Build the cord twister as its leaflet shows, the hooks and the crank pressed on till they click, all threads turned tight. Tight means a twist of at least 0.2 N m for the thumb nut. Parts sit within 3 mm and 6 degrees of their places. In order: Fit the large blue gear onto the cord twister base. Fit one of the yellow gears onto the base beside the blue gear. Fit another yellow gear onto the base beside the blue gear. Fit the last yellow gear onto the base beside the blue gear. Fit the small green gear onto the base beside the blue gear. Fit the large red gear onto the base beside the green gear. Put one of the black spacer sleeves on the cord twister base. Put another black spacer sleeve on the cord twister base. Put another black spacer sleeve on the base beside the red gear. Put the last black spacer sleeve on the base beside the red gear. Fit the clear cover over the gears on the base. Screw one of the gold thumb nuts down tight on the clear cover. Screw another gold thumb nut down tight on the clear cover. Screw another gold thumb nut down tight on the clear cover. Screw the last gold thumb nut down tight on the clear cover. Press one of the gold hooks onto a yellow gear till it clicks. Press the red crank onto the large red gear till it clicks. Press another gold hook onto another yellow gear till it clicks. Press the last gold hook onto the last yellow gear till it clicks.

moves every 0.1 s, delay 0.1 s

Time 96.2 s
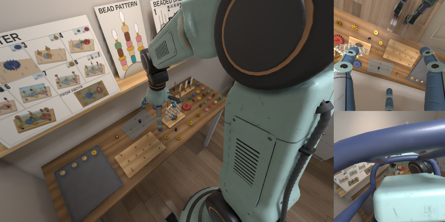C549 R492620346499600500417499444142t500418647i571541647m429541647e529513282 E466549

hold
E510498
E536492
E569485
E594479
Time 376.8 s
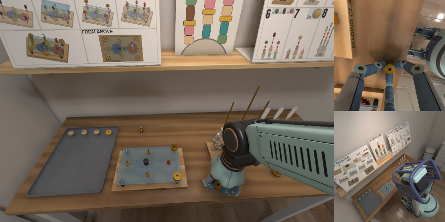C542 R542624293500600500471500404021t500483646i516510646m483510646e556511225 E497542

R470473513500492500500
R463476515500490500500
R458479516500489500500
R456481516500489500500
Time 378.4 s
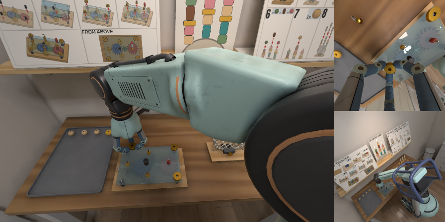C542 R469607319501600500534500406021t500483646i516510646m483510646e532524261 E497542

R484512506
R493508502501499501500
R499504501
R501502500
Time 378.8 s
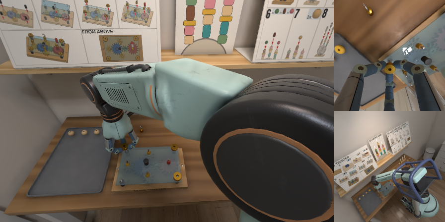C542 R463611321500600500539500408021t500483646i516510646m483510646e525528265 E497542

Ri488491493m514493493
hold
R500500500
hold
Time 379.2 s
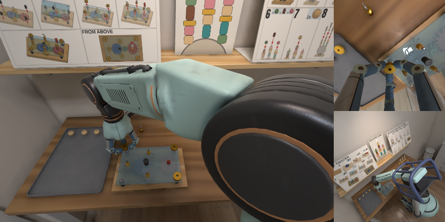C542 R463612321500600500539500408021t500483646i516509646m483510646e525528265 E497542

hold
R501502501499500499500
R501504502498500499500
R501507502
R501507501
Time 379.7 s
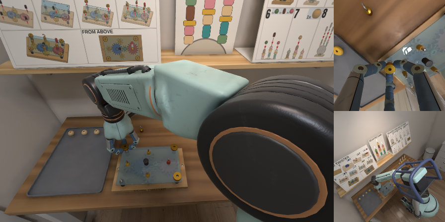C542 R463613322501600499539498408021t500483646i516509646m483510646e525529266 E497542

R500506500
R500505500
R500504500
hold
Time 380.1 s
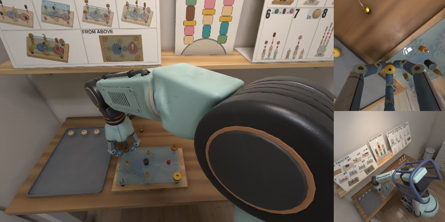C542 R463616322501600499539498408021t500483646i516509646m483510646e524530267 E497542

R500501500
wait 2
R501501500500524500500
R501501500500548500500
R501501500500556500500i486492493m513491493
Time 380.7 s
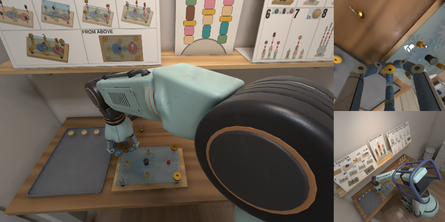C542 R463616322501600499515498401021t500483646i517509646m483510646e524530267 E497542

R501501499500557500500
R501501499500557500500
R500501499500558500500
R500501499500557500500
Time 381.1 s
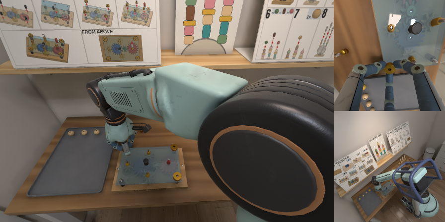C542 R463616322499600498435498424021t500483646i516509646m483510646e525529266 E497542

R500500499500558501500
R499500499500558501500
R499501498500558500500
R499501498500556500500
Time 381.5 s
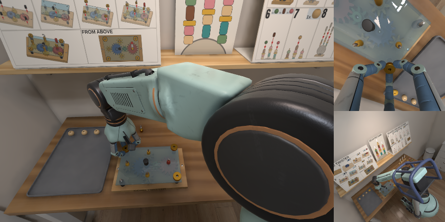C542 R463616321498600499400498501021t500482646i516509646m483509646e525529266 E497542

R499501499500557501500
R498500499500557501500
R498500499500556500500
R498501499500558500500
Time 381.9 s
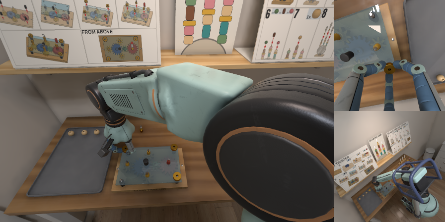C542 R463616321499600501444499583021t500483646i516509646m482509646e525528265 E497542

R498501500500557501500
R498500500501559501500
R498500500501558501500
R498501501500557501500
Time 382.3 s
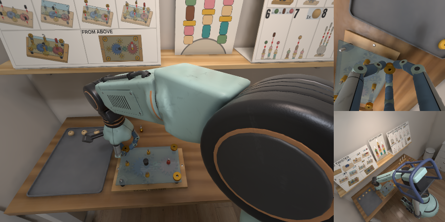C542 R463616321500600502527498596021t500483646i515509646m482510646e525528265 E497542

R498501501500557500500
R498500501500557500500
R499500501501558501500
R499501501501558501500
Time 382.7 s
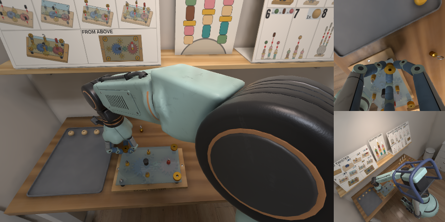C542 R462616321501600501585498553021t500483646i516510646m482510646e524529266 E497542

R499501502500559500500
R500501502500558500500
R500500501501553500500
R500500501501532500500
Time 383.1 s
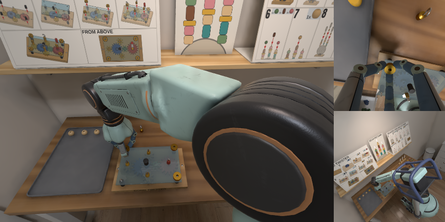C542 R463616322502600500595498469021t500483646i516510646m483510646e523530267 E497542

R499501501500511500500
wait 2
Rt500504499i493495497m507495497
Rt500499500i499500500m501500500
Rt500498500i502501500m498501500
Rt500496500i503502500m496502500
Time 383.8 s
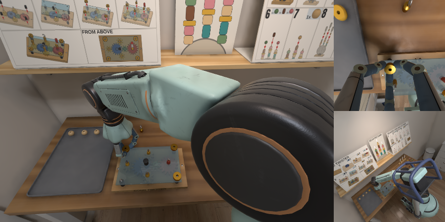C542 R463616322502600500587498451022t500483646i517510647m482511646e523530267 E497542

R500501500t500491500i507503500m493503500
Ri507503500m493503500
Ri504502500m497501500
hold
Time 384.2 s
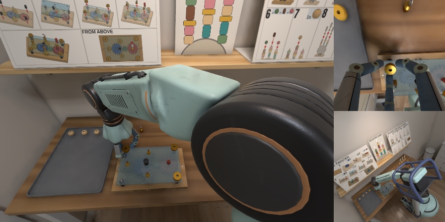C542 R463616322502600500587498451036t500475646i522513647m476514647e523530267 E497542

R500499500500500501500
R501499499500500502500
R502499499500487502500t500499501
R501500499500463501500
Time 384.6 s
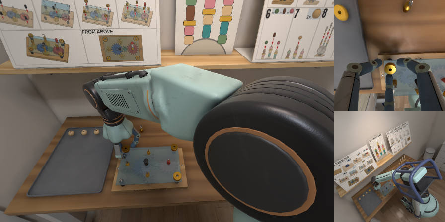C542 R463616322501600500587499451039t500473646i524514647m476514647e524529266 E497542

R500500500500447500500
R499500500500442499500
R500500500500441499500
R500500500499440500500
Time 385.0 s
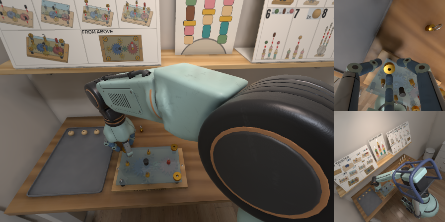C542 R463616322500600500598500518040t500472647i524514647m476514647e525529266 E497542

R500500500499440500500
R500500500500441500500
R500500500500440500500
R500500500500440499500
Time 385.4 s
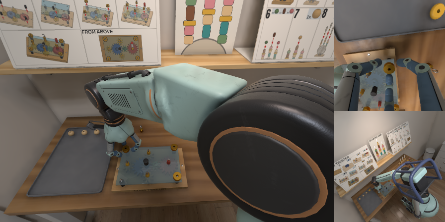C542 R463616322500600500536500593040t500472647i524514647m476514647e525529266 E497542

R500500500500441499500
R500500500499440500500
R500500500499441500500
R500500500500440499500
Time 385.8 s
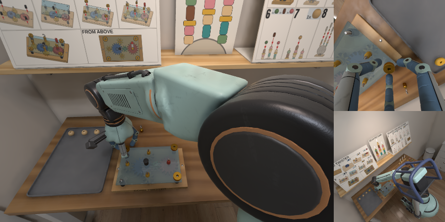C542 R463616322500600500460500592040t500472647i524514647m476514647e525529266 E497542

R500500500500441499500
R500500500500440500500
R500500500500440500500
R500500500500440499500
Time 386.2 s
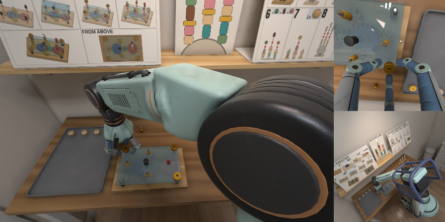C542 R463616322500600500404500527040t500472647i524514647m476514647e525529266 E497542

R500500500500441499500
R499500500499440500500
R500500500499441500500
R500500500500441499500
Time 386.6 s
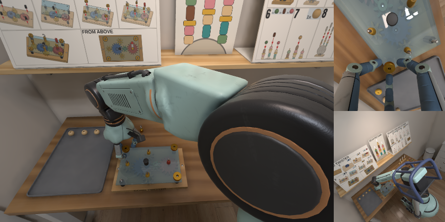C542 R463616322500600500426500432040t500472647i524514647m476514647e525529266 E497542

R500500500500440499500
R500500500500440500500
R500500500500441500500
R500500500500441500500
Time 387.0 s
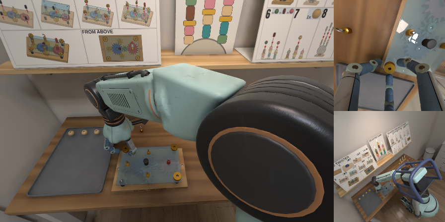C542 R463616322500600500497500400040t500472647i524514647m476514647e525529266 E497542

R500500500500454500500
R500500500500478500500
R500500500500495500500
hold
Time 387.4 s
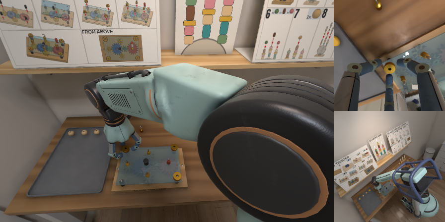C542 R463616322500600500557500418040t500472647i524514647m476514647e525529266 E497542

hold
Rt500506500i495497500m504498500
hold
Rt500506500i495497500m504498500
Rt500506500i495497500m504498500
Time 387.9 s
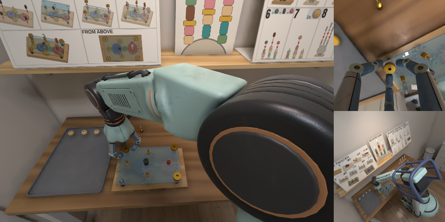C542 R463616322500600500557500418033t500476647i521512647m478512647e525529266 E497542

Rt500506500i495497500m504498500
Rt500506500i495497500m504498500
Rt500501499i499499499m504498500
Rt500503499i497498499m501499500
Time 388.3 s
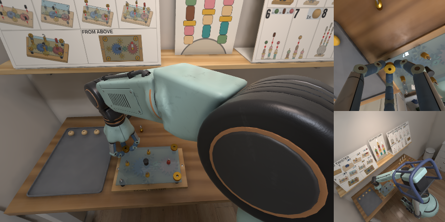C542 R463616322500600500557500418023t500482648i517510648m482510647e525529266 E497542

Rt500508496i490494495m507496496
Rt500513494i484491492m512493493
R500500500500513500500t500512495i485491493
R500500500500537500500m511494495
R500500500500553500500i486492493
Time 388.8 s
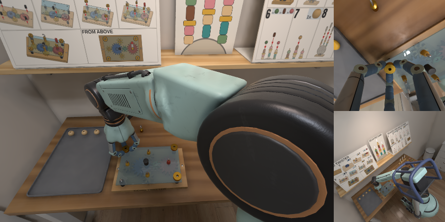C542 R463616322500600500534500406021t500483647i517509647m484510646e524529266 E497542

R500500499500559501500i485492492m511493494
R500500499501560501500t500513494i483491491m512492493
R499500499500560500500t500514493i482490490m514491492
R499500500500559500500t500515493i481489490m515491492
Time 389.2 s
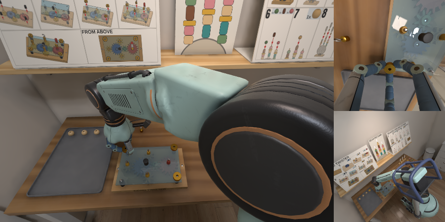C542 R463616322500600500448500414021t500482647i516509647m484509646e525529266 E497542

R499500500500559500500
R499500500500560501500i481490490m514491492
R499500500500560501500
R499500500501560501500
